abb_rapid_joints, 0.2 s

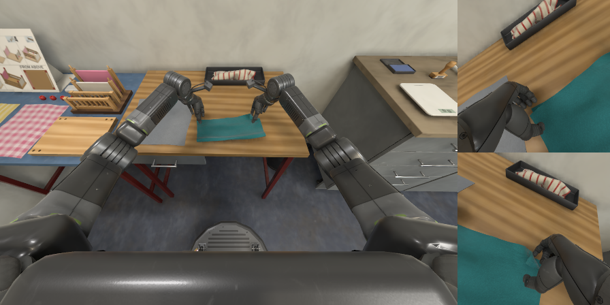R joints 59 16 -43 61 45 -74 33, 631 -116 832, -23 26 -94, 97 0 -24, 28, tips 15 17 124, 15 76 125, 6 44 74, -10 40 66, -22 40 59. L joints 62 19 -51 62 45 -75 34, 628 134 832, -24 -14 -96, -97 1 24, 44, tips 15 -17 124, 21 -76 125, 4 -76 125, -12 -77 122, -28 -79 109. Torso joints 282. Base. Head 0 54. Camera 90 0 1359, 54 0 -84, 0 -100 0
T_ROB_R: MoveAbsJ [59.2,16.4,-43.1,61.2,44.5,-73.7,33.2], vmax, fine, tool0;
T_ROB_R: g_MoveTo 27.7;
T_ROB_R: Set_thumb [15.0,17.4,124.0];
T_ROB_R: Set_index [15.4,76.3,125.1];
T_ROB_R: Set_middle [6.4,43.8,73.8];
T_ROB_R: Set_ring [-10.2,40.3,66.2];
T_ROB_R: Set_little [-21.5,40.0,58.6];
T_ROB_L: MoveAbsJ [62.3,18.9,-50.8,62.3,45.2,-74.8,33.7], vmax, fine, tool0;
T_ROB_L: g_MoveTo 44.4;
T_ROB_L: Set_thumb [15.1,-16.7,124.4];
T_ROB_L: Set_index [21.1,-76.1,125.5];
T_ROB_L: Set_middle [3.9,-76.0,125.4];
T_ROB_L: Set_ring [-12.5,-76.6,121.7];
T_ROB_L: Set_little [-28.0,-78.5,109.2];
Set_torso [282.1];
Set_base [0.0,0.0,0.0];
Set_head [0.0,54.4];

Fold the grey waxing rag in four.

T_ROB_R: MoveAbsJ [59.4,16.6,-43.0,61.5,44.7,-74.1,33.3], vmax, fine, tool0;
T_ROB_R: g_MoveTo 27.8;
T_ROB_R: Set_thumb [15.1,17.4,124.0];
T_ROB_R: Set_index [15.4,76.4,125.0];
T_ROB_R: Set_middle [6.4,43.9,73.9];
T_ROB_R: Set_ring [-10.3,40.4,65.6];
T_ROB_R: Set_little [-21.0,39.0,59.6];
T_ROB_L: MoveAbsJ [62.5,19.1,-50.7,62.5,45.3,-75.2,33.7], vmax, fine, tool0;
T_ROB_L: g_MoveTo 44.3;
T_ROB_L: Set_thumb [15.3,-16.8,124.4];
T_ROB_L: Set_index [21.0,-76.5,124.8];
T_ROB_L: Set_middle [3.7,-76.1,125.8];
T_ROB_L: Set_ring [-13.2,-76.3,121.6];
T_ROB_L: Set_little [-27.9,-78.8,109.1];
Set_base [0.1,0.1,0.0];
